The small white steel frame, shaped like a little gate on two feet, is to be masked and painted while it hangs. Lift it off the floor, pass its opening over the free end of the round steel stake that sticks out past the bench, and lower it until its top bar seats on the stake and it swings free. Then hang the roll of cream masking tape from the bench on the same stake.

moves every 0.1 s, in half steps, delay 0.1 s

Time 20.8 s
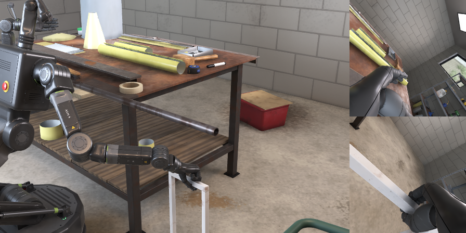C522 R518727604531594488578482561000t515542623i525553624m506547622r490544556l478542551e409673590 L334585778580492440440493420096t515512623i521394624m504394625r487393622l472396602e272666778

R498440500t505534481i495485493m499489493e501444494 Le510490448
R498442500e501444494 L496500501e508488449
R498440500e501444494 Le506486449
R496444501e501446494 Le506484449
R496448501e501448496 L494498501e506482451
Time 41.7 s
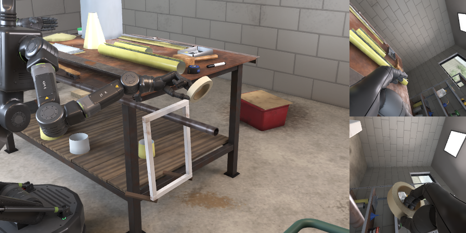C522 R516627598583541462555455571012t514534624i524561625m507560625r490543556l478542551e394633566 L333585778580492440440493420096t515512623i521394624m504394625r487393622l472396602e276660755

R565520409471482492500
R564530415468480490500t504520492i499493498
R559542426468480490500
R552556437466478490500
R544564452466478490500e551494522
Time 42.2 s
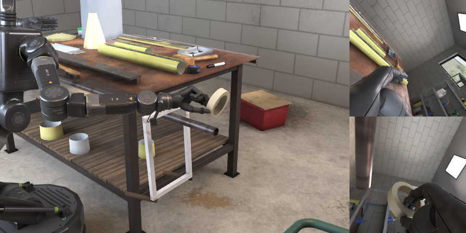C522 R530634579590526467541470586011t514534624i524561625m507560625r490543556l478542551e400619562 L333585777580492440440493420096t515512623i521394624m504394625r487393622l472396602e276660755

R534572465466478490500e552516532
R524578479466478490500
R513578490468478490500
R506576499470478490500
R501564506477482493500
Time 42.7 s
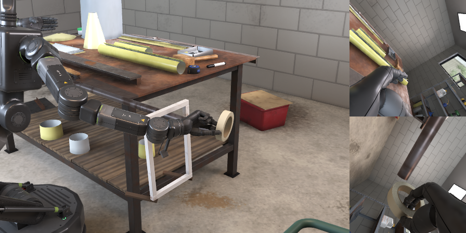C522 R537652573597510479521493597011t514534624i524561625m507560625r490543556l478542551e412622570 L333585777580493440440493420096t515512623i521394624m504394625r487393622l472396602e276660755

R499544508483488496500
R497526506490494497500t505520493
hold
hold
hold
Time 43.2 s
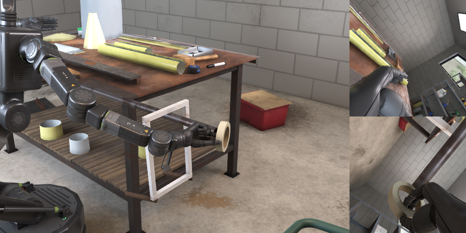C522 R537661574599505486514503599011t515534624i524561625m507560625r490543556l478542551e418627576 L333585778580492440440493420096t515512623i521394624m504394625r487393622l472396602e276660755

hold
hold
R499494504
hold
R497494504
hold
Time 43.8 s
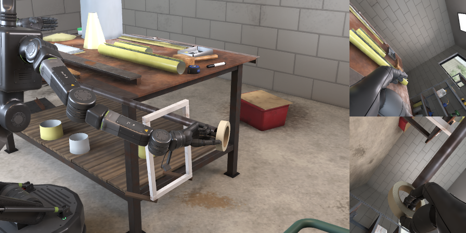C522 R537661575599505486514503599011t515534624i524561625m507560625r490543556l478542551e417626576 L333585778580492440440493420096t515512623i521394624m504394625r487393622l472396602e276660755

R498496502502498500500
hold
R498496502
R497498506502502498500
R491500511505506495500
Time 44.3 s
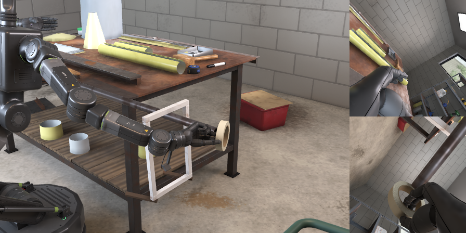C522 R537661575599505487513502599011t515534624i524561625m507560625r490543556l478542551e418626576 L333585778580492440440493420096t515512623i521394624m504394625r487393622l472396602e276660755

R485504522511510491500
R474504532516514486500
R463506543518514486500
R454506548516512486500
R448508551513506488500
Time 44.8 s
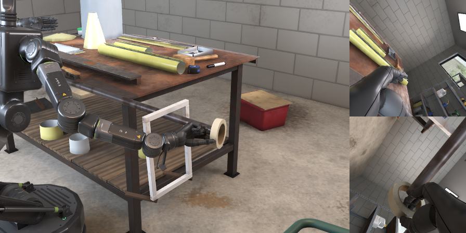C522 R532662581597499478522490597011t516534624i524561625m507560625r490543556l478542551e408636575 L333585778580492440440493420096t515512623i521394624m504394625r487393622l472396602e276660755

R446510551511504489500
R450514551509502491500
R455516546509502493500
R468518534507502493500
R481518523505504495500
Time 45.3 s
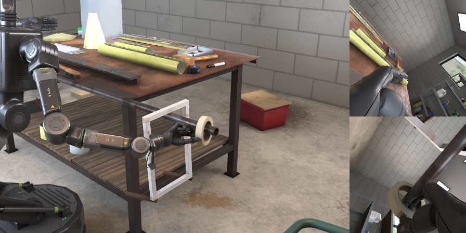C522 R520666592596494474525480595011t516534624i524561625m507560625r490543556l478542551e393650579 L333585778580492440440493420096t515512623i521394624m504394625r487393622l472396602e276660755

R492514515
R497510508t504518493i499495498
Rt502508498i500498500m499495498
R500500502t500499500i500501500m500501500
hold
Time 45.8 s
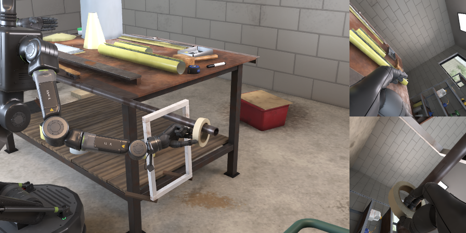C522 R518669595596493472526478594013t516533624i524561625m507560625r490543556l478542551e391654583 L333585778580492440440493420096t515512623i521394624m504394625r487393622l472396602e276660755

Rt500499500i500502500m500502500
Rt500498500i500502500m500502500
Rt500496500i500504500m500504500
Rt500494500i500504500m500506500r500498503l500499504
Rt500496500r500499503l500499503
